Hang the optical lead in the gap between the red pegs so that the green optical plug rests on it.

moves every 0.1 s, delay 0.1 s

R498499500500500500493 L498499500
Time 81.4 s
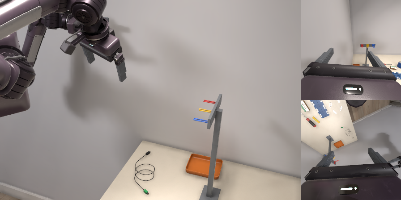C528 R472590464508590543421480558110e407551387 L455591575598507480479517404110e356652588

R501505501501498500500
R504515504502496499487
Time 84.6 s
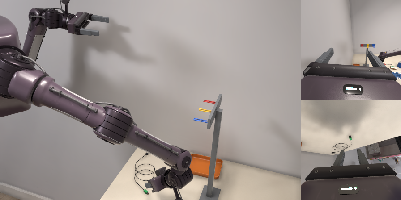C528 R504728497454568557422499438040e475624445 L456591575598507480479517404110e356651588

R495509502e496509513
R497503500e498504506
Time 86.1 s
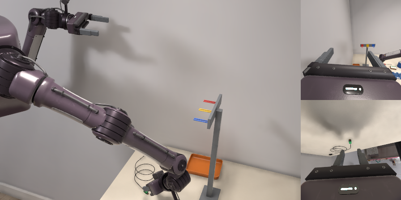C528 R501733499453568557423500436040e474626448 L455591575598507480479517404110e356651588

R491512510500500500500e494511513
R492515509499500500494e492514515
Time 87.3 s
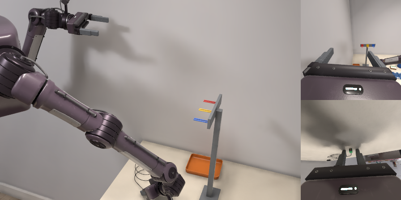C528 R498743503453568556423499436030e467637457 L455591575598507480479517404110e356652588

hold
hold
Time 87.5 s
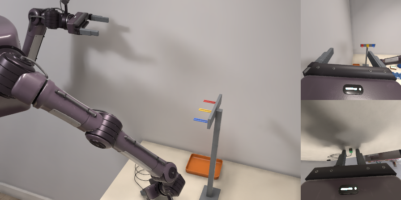C528 R498743503453568556423499436023e467637457 L455591575598507480479517404110e356652588

hold
hold
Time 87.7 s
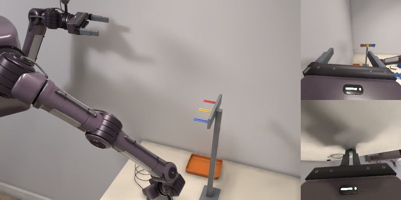C528 R498743503453568556423499436009e467637457 L455591575598507480479517404110e356652588

hold
hold
R499489500
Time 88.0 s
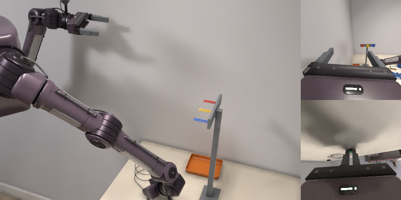C528 R498743503453568556423499436009e467637457 L455591575598507480479517404110e356652588

R499478500500500499500
R500470500497499495500
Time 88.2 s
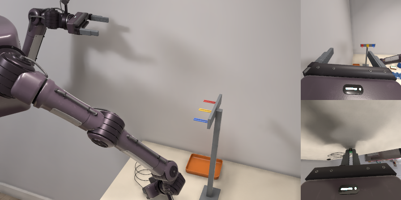C528 R499739504453569556423500436009e472630451 L455591575598507480479517404110e356652588

R500467501494497492500
R501463502493496491500
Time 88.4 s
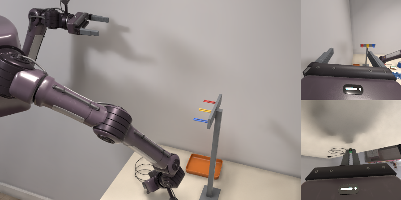C528 R499732504457574552424502435009e478619444 L456591575598507480479517404110e356652588

R502457504491496489500
R503453506490496487500
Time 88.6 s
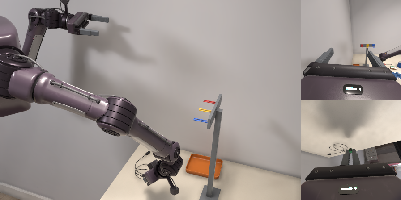C528 R500722505462580546426504433009e481609439 L455591575598507480479517404110e356652588

R504452507490495486500e507463490
R506453508489495486500
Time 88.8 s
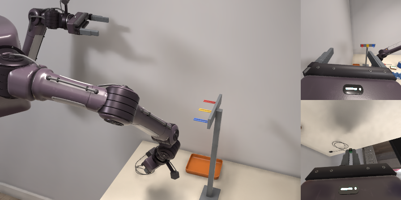C528 R501712506470587539429507430009e482600436 L455591575598507480479517404110e356652588

R508453509489495487500
R509454510490495487500
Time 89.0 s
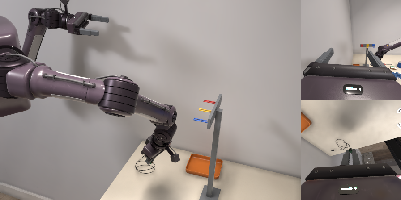C528 R503702508478593530433508427009e482592436 L455590575598507480479517404110e356652588

R510455510490496486500
R511455510489496486500
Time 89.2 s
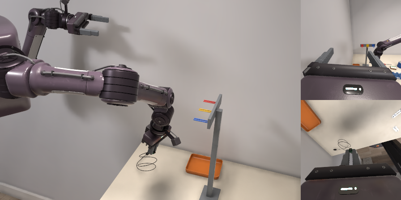C528 R506692510488597523436510424009e483586437 L455591575598507480479517404110e356652588

R511455511489496487500
R512456512490496487500
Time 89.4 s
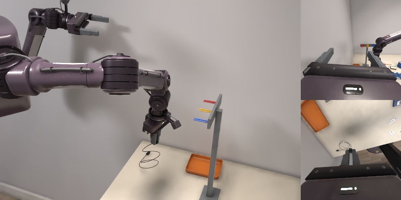C528 R508682513497599515440510421009e483580441 L455591575598507480479517404110e356652588

R514456512490496486500
R515457512490495486500
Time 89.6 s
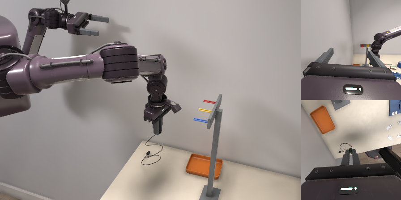C528 R512672515508599507443510418009e482574446 L455591575598507480479517404110e356652588

R516458512490496486500e493472534
R517459511489496486500e490471537
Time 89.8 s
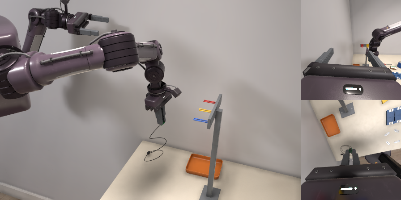C528 R516663518518598500447510416009e481567452 L455591575598507480479517404110e356652588

R519459511489496486500e488474537
R521460511490496486500
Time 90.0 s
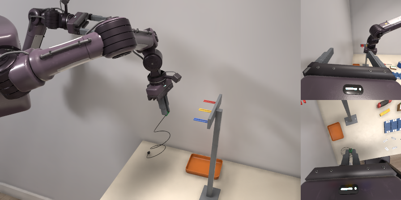C528 R520654521529596493451508413009e478561460 L455591575598507480479517404110e356651588

R522462510490496486500
R525464508490495486500
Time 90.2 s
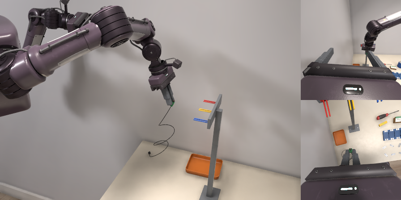C528 R525645523539591487455506411009e475557467 L455591575598507480479517404110e356651588

R528465507490495485500
R530470505491496486500
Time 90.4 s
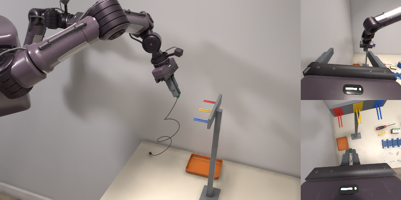C528 R532638525549585482459504409009e472555473 L455591575598507480479517404110e356651588

R530478501491497488500
R526487497493497490500
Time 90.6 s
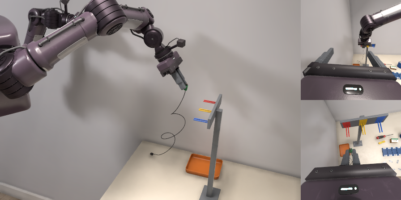C528 R538633526557579477461502408009e470554478 L455591575598507480479517404110e356651588

R520494495495497492500
R513498494497498495500
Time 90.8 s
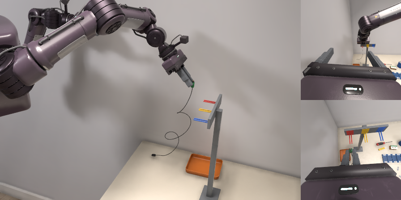C528 R543631526562574476463500407009e469555480 L455591575598507480479517404110e356651588

R505500496
hold
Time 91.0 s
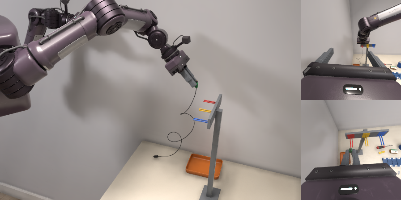C528 R545631525564573475464500407009e470555480 L455591575598507480479517404110e356651588

hold
hold
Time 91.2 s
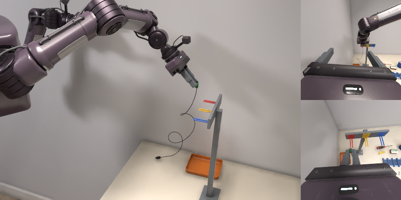C528 R545631525564573475464500407009e470555480 L455591575598507480479517404110e356651588

hold
hold
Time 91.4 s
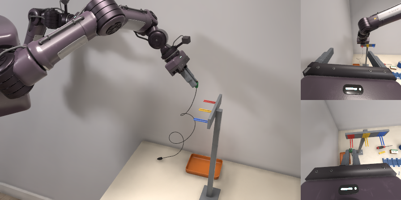C528 R545631525564573475464500407009e470555480 L455591575598507480479517404110e356651588

R500500498
hold
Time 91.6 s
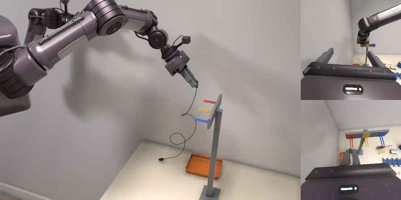C528 R545632525564573475464500407009e470556480 L455591575598507480479517404110e356651588

hold
hold
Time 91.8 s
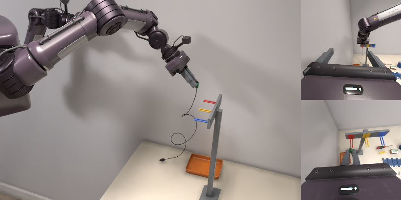C528 R545632525564573475464500407009e470556480 L455591575598507480479517404110e356651588

hold
hold
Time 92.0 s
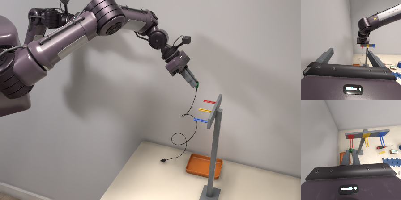C528 R545632525564573475464500407009e470556480 L455591575598507480479517404110e356651588

hold
hold
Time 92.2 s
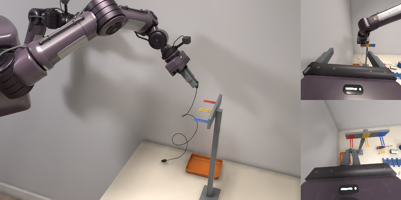C528 R545632525564573475464500407009e470556480 L455591575598507480479517404110e356651588

hold
hold
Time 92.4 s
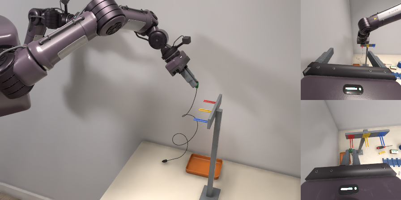C528 R545632525564573475464500407009e470556480 L455591575598507480479517404110e356651588

hold
hold
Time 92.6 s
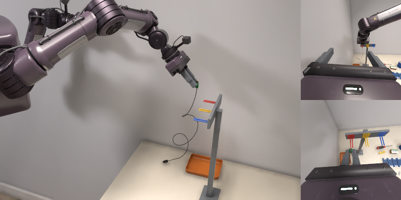C528 R545632525564573475464500407009e470556480 L455591575598507480479517404110e356651588

hold
hold
